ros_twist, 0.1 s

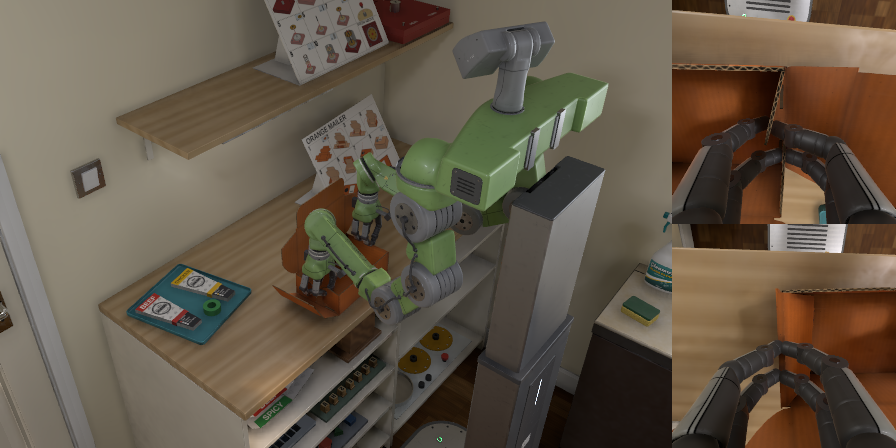R 476 -119 89, 0 0 -100, -6 100 0, 0, tips 19 -7 148, 18 3 145, -18 0 144, -18 -10 148. L 458 123 44, 7 -1 -100, -6 100 -1, 0, tips 18 -8 136, 18 -22 148, -18 -7 140, -18 7 139. Base. Camera -558 1215 1357, 53 -61 -58, -76 -65 0

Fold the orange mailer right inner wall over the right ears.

right_twist: {linear: {x: 0.000, y: 0.000, z: 0.000}, angular: {x: 0.00, y: 0.00, z: 0.00}}
right_gripper: {position: 0.000}
right_thumb: {thumb_x: 0.000, thumb_y: 0.010, thumb_z: -0.010}
right_index: {index_x: 0.000, index_y: -0.011, index_z: -0.010}
right_middle: {middle_x: 0.000, middle_y: -0.011, middle_z: -0.010}
right_ring: {ring_x: 0.000, ring_y: 0.020, ring_z: -0.010}
left_twist: {linear: {x: 0.000, y: 0.000, z: 0.000}, angular: {x: 0.00, y: 0.00, z: 0.00}}
left_gripper: {position: 0.000}
left_thumb: {thumb_x: 0.000, thumb_y: 0.000, thumb_z: 0.000}
left_index: {index_x: 0.000, index_y: 0.000, index_z: 0.000}
left_middle: {middle_x: 0.000, middle_y: 0.000, middle_z: 0.000}
left_ring: {ring_x: 0.000, ring_y: 0.000, ring_z: 0.000}
cmd_vel: {linear: {x: 0.000, y: 0.000}, angular: {z: 0.00}}
